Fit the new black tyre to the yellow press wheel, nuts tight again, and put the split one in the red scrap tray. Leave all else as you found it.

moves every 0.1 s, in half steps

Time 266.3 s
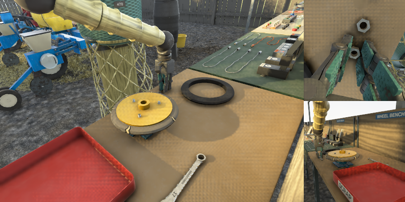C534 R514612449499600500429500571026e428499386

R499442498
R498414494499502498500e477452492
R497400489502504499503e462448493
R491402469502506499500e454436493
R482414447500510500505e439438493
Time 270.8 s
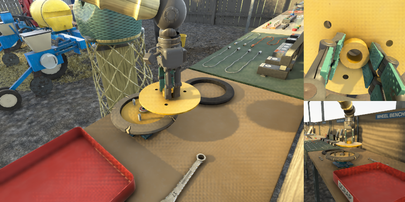C534 R517575378499600501471499596041e404477384

R607496480e597520508
R608498478e602518513
R606496478e601516517
R604496479e601520522
R605496481e602520528
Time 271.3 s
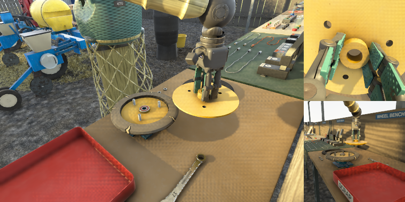C534 R545575372499600501472499596041e431483387

R604500479e600526533
R594522480
R577548485
R547574490
R519592494e530564518
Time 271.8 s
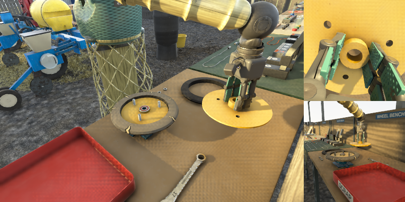C534 R568585368499600501472499596041e456493397

R501594498
R498584501
R499560498
R500542500
R498524501
